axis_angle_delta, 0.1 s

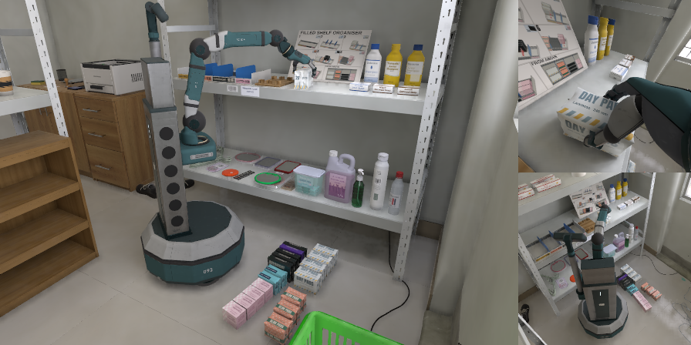R 622 -96 1010, 37 34 -86, 68 -73 0, 78, tips 15 0 124, 21 93 126, 4 93 125. Base. Camera -311 -1660 1253, 36 84 -40, 92 -40 -1

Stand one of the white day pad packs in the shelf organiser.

position: 0.0 0.0 0.0; rotation: 0.65 -0.24 0.72 0.2; gripper: 6.1; thumb: 0.0 1.2 0.0; index: 0.0 -1.1 0.0; middle: 0.0 -1.2 0.0
base: 0.0 0.0 0.0
